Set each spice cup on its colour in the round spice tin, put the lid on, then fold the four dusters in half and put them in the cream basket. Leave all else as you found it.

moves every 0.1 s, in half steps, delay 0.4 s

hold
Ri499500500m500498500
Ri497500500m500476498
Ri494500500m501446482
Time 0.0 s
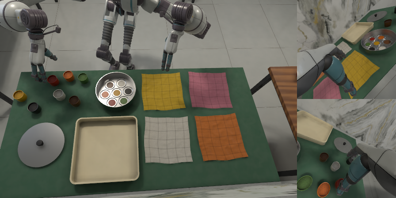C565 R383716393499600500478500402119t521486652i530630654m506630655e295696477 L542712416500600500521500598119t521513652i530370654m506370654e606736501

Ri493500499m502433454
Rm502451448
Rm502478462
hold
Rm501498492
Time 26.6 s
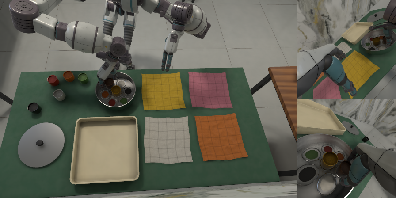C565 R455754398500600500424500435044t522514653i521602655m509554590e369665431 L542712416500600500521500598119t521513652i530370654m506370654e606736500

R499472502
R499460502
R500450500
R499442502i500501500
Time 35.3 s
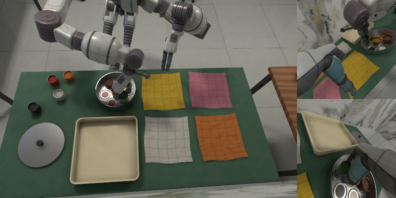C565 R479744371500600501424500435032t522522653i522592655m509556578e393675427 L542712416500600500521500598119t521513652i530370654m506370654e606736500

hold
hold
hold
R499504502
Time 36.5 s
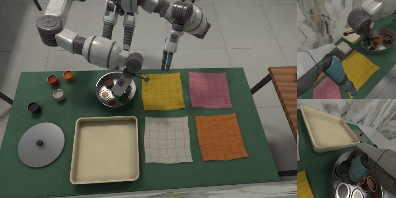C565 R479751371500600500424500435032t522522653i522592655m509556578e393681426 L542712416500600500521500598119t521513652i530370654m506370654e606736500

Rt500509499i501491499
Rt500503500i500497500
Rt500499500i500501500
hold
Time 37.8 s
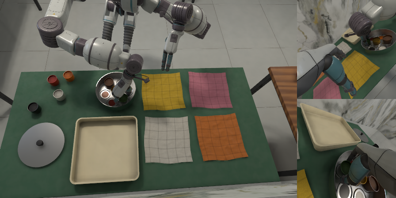C565 R479754371500600500424500435039t521517653i521597655m509556579e393683426 L542712416500600500521500598119t521513652i530370654m506370654e606736500

Rm500501502
hold
Rm500500501
hold
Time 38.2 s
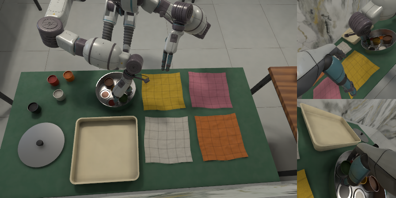C565 R479754371500600500424500435043t521514653i521602655m509554590e393683426 L542712416500600500521500598119t521513652i530370654m506370654e606736500

hold
R500494500
R500484500e499486502
R500472500e498476503
R500460500
R499450502
R496444502500498500500
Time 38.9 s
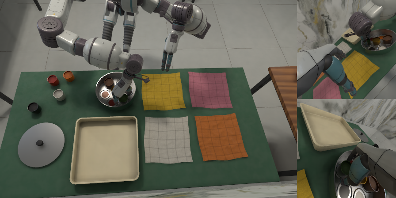C565 R479754371500600500424500435044t521514653i521602655m509554593e393683426 L542712416500600500521500598119t521513652i530370654m506370654e606736500

R486446505500494500500
R473456512500490500500t500499500i500501500e464468505
R451470521500484500500e434458510
R434482528500478500500t500498500i500502500e413444519
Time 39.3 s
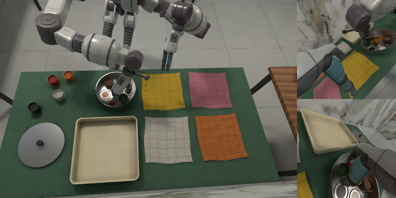C565 R479746371500600500424500435044t521514653i521602655m509554593e392678427 L542712416500600500521500598119t521513652i530370654m506370654e605736501

R419490534501474498500i500501500e391452525
R411498538501470498500i500501500e381476528
R408498538500468500500t500499500i500501500e376486534
R407500540502468501500t500498500i500502500e377494539
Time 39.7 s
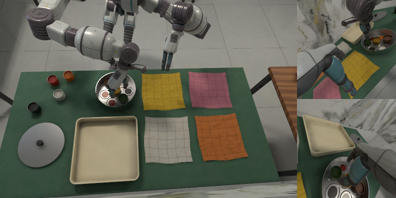C565 R473736374499600500429499429044t521514653i521602655m509554593e384670428 L542712416500600500521500598119t521513652i530370654m506370654e605736501

R407500540503470500500e376500547
R408500538501470498500e378500555
R407502540500468500500t500499500i500501500e380508562
R407500537500468500500t500498500i500502500e381510570
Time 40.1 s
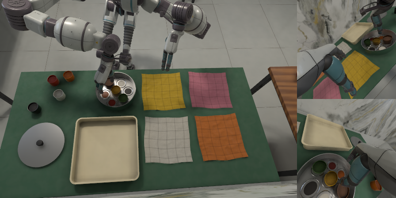C565 R454735382500600499447499415046t521512653i521604655m509554593e359663434 L542712416500600500521500598119t521513652i530370654m506370654e605736501

R407500537501470498500e385512578
R408498538501470498500e389514586
R407500540502468501500t500498500i500501500e393516594
R407500540500468500500i500502500e398516604
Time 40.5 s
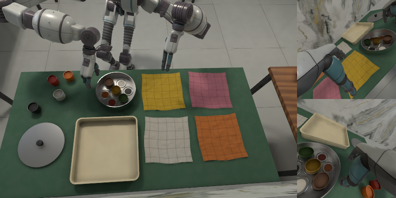C565 R435735391500600499468499405048t521511653i521605655m509554593e333663446 L542712416500600500521500598119t521513652i530370654m506370654e605736500

R408502538501470498500t500498500e404518610
R413502535501472498500
R427512530501476498500i500501500
R445520523500480500500
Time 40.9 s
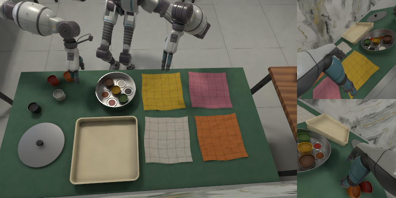C565 R415735399500600500491500400051t521509653i521607655m509554593e308666465 L542712416500600500521500598119t521513652i530370654m506370654e605736500

R465526513502488501500
R482528507
R494524501500498500500
R498516499e498504503
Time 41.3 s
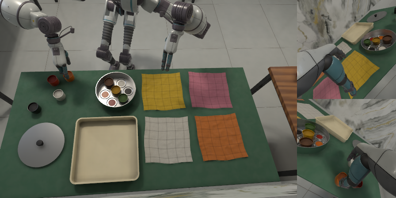C565 R397736407500600500513500401053t521508653i521608655m509554593e290671487 L542712416500600500521500598119t521513652i530370654m506370654e605736501

R500508500e500496500
hold
hold
R500500500
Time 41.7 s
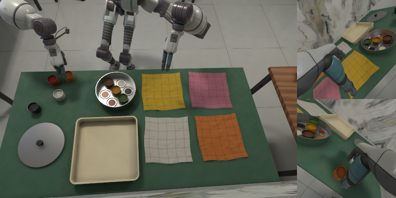C565 R392742409500600500519500402054t521507653i521609655m509554593e286676493 L542712416500600500521500598119t521513652i530370654m506370654e605736501

hold
R500504500
R500510500t500501500i500499500
R500518500t500503500i500498500
R499526502t501507500i501494500m500500497
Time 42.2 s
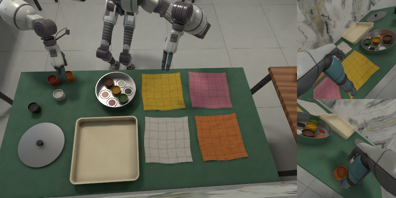C565 R392743409500600500519500402054t521507653i521609655m509554593e286675493 L542712416500600500521500598119t521513652i530370654m506370654e606736500

R499534502t500502500i500498500m500501500
R497536500500502500500t500503500i500497500m500500501
R497534500t500499500i499500500
R499530502e504508495
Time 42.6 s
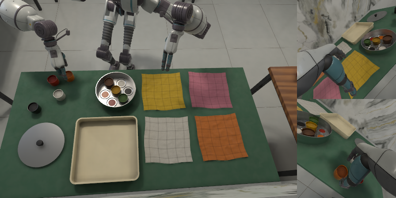C565 R392745409500600500519500402053t521508653i521608655m509554593e286677493 L542712416500600500521500598119t521513652i530370654m506370654e606736500

R500520500
R500512500500500500500
R500508500
hold
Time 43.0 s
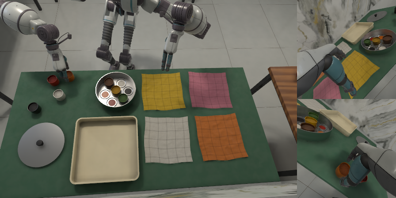C565 R391752410500600500518500402047t521512653i521604655m509554593e286681492 L542712416500600500521500598119t521513652i530370654m506370654e606736500

hold
hold
Rt500504500i501497500
Rt500505500i501495500
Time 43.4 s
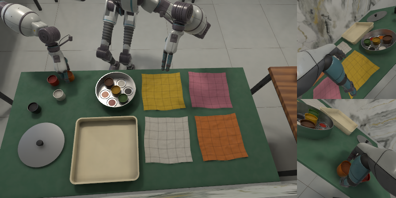C565 R391755410500600500518500402048t522511653i521605655m509554593e286681492 L542712416500600500521500598119t521513652i530370654m506370654e605736501

hold
Rt500504500i500495500
Rt500504500i500495500
Rt500504500i500495500
Rt500504500i500495500
Rt500504500i500495500
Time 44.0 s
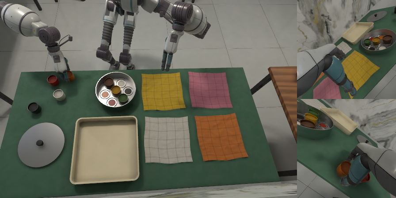C565 R391755410500600500518500402042t522515653i522601655m509554593e286681492 L542712416500600500521500598119t521513652i530370654m506370654e605736501

Rt500504500i499500500
Rt500501500i500498500
Rt500505499i501493499m500500498
Rt501509498i502488498m500499496
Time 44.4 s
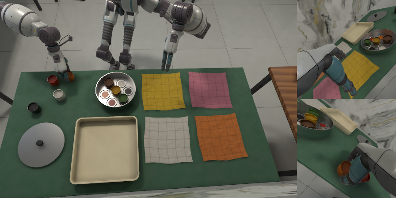C565 R391755410500600500518500402034t522520653i522595655m509554593e286681492 L542712416500600500521500598119t521513652i530370654m506370654e605736501

Rt501511498i502488498
Rt500512498i501488498m500500496
Rm500500496
Rt501512499m500500496
Rm500500496
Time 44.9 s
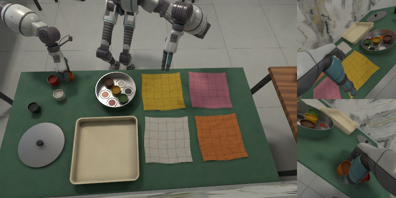C565 R391755410500600500518500402032t522521653i522592654m509554590e286681492 L542712416500600500521500598119t521513652i530370654m506370654e605736501

R500496500
R500490500m500500496
R500478500
R500466500m500500497
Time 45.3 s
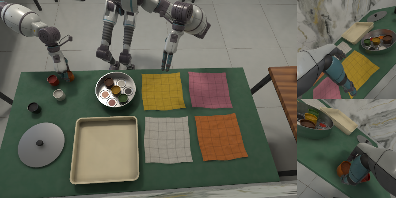C565 R391755410500600500518500402031t521521653i522592654m509554586e286681492 L542712416500600500521500598119t521513652i530370654m506370654e605736501

R500454500m500501497
R502444501
R503440500e502466504 Le502500501
R507442498500498500500e504468501
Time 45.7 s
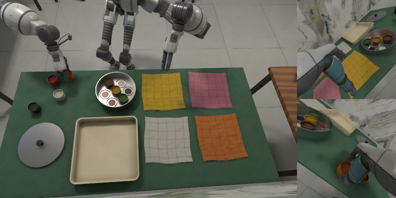C565 R391752410500600500518500402031t522522653i522592654m509554581e286681492 L542712416500600500521500598119t521513652i530370654m506370654e605736501

R522452491e511468486
R538464483500498500500
R556478472
R572488465500496500500
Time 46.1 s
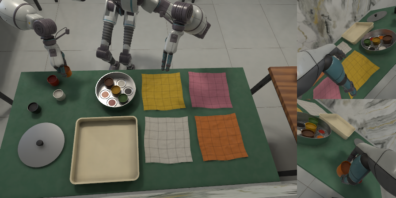C565 R391740409500600500518500402032t522522653i522592654m509555579e286675493 L542712416500600500521500598119t521513652i530370654m506370654e606736501

R585496461500494500500e557486418
R587498458500496500500e566482417
R590498458500496500500e569486419
R590500458500494500500e570490425
